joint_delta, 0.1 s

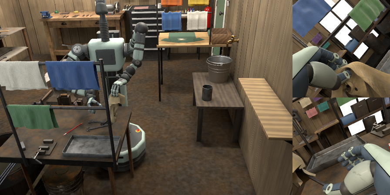R joints 42 36 71 117 -76 39 -76, 457 -37 834, 56 78 -26, 81 -58 0, 51, tips 13 8 105, 18 71 105, 3 71 105, -10 72 102. L joints 141 15 4 120 -31 34 -42, 561 111 989, 45 -29 -85, -78 34 -53, 0, tips 17 -38 102, 22 -49 106, 4 -49 105, -11 -43 103. Torso joints 691. Base. Camera 1969 364 1724, -88 -3 -47, -1 100 -4

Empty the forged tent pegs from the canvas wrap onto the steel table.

Rt500499500i500500500m500500500r500501500 L485499501469503486509501t499481490i495517493m500507496r500500499 B500500500
